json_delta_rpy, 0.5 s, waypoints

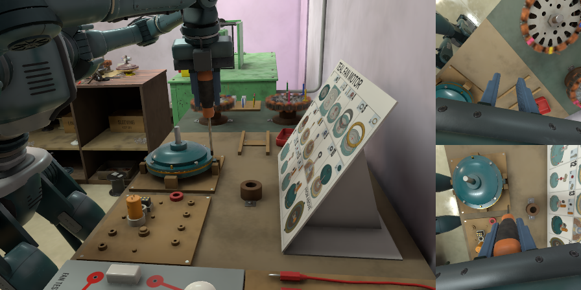R 487 -56 215, -1 20 -98, 99 13 1, 29. L 407 349 197, 0 0 -100, 82 58 0, 30. Base. Camera 616 -746 386, -15 92 -36, 99 14 -5

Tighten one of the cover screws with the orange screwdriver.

{"right": {"position": {"x": -47.1, "y": 53.2, "z": 16.0}, "rotation": {"roll": -11.3, "pitch": -0.9, "yaw": 2.9}, "grip": 0.00}, "left": {"position": {"x": 0.1, "y": 0.4, "z": -0.3}, "rotation": {"roll": 0.1, "pitch": -0.1, "yaw": 0.1}}}
